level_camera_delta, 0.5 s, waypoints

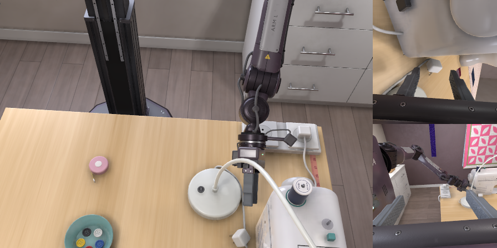R -374 470 685, 99 15 -3, -3 -2 -100, 110. L 161 815 358, -4 50 -87, -35 -82 -46, 52. Camera 895, 1 82 58, 100 -1 0

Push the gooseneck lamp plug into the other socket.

R500500500 L485534440510505473500
